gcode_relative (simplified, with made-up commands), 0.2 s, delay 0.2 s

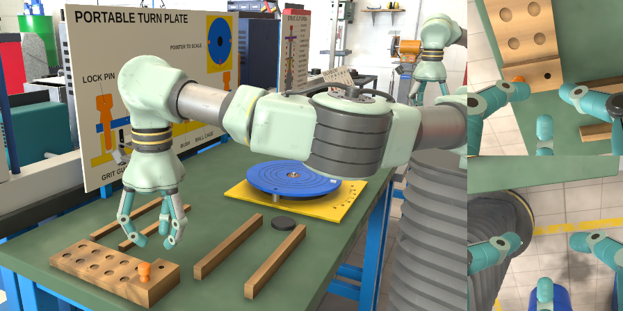R 342 -318 171, 0 0 -100, -38 -92 0, 54, tips 0 -35 147, 30 17 147, -30 17 147. L 381 662 97, 0 -1 -100, 56 -83 1, 33, tips 0 24 146, 21 -12 147, -21 -12 146. Base. Camera -113 993 424, 67 -68 -31, -71 -70 1

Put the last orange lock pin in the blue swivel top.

T1 G91 G1 X0.0 Y0.0 Z0.0 A0.0 B0.0 C0.0 S54.1
T2 G91 G1 X-0.4 Y2.2 Z-0.5 A0.0 B0.0 C0.0 S33.3
